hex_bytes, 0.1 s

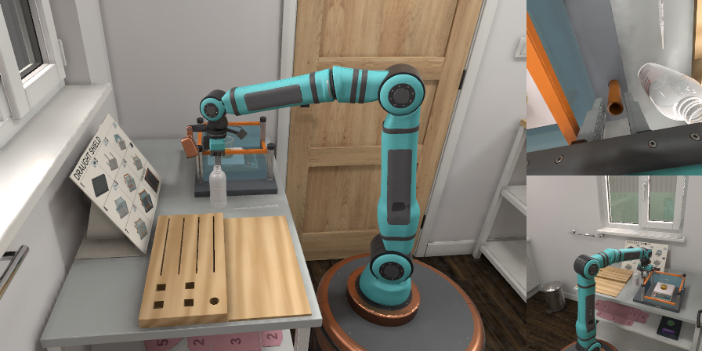R -138 672 1205, 0 100 0, 11 0 -99, 30. Base. Camera 1572, 1 50 87, 100 -2 0

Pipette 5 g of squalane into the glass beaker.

800800800800800800BAE800800800
